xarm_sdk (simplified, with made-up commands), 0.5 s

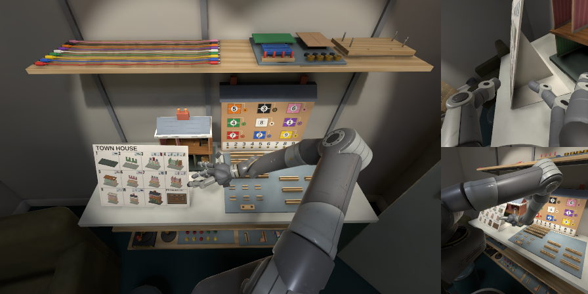R 596 77 128, 24 93 -27, 81 -35 -47, 58, tips 0 -41 176, 30 124 158, 0 40 178, -30 122 159. Base. Camera 18 132 891, 68 -21 -70, -30 -96 0
arm.set_servo_cartesian([596.0, 77.2, 128.2, -119.7, -57.1, 11.1])
arm.set_gripper_position(321)
arm.move_thumb(0.0, -41.0, 175.6)
arm.move_index(30.3, 124.2, 157.5)
arm.move_middle(0.0, 39.9, 178.0)
arm.move_ring(-30.3, 122.0, 159.5)
base.move(0.0, 0.0, 0.0)

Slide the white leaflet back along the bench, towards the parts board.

arm.set_servo_cartesian([531.0, 11.8, 163.6, -119.6, -57.1, 11.2])
arm.set_gripper_position(392)
arm.move_thumb(0.0, -47.8, 175.4)
arm.move_index(30.3, 124.3, 157.6)
arm.move_middle(0.0, 45.7, 177.8)
arm.move_ring(-30.3, 125.1, 156.5)
base.move(0.2, 0.0, 0.0)
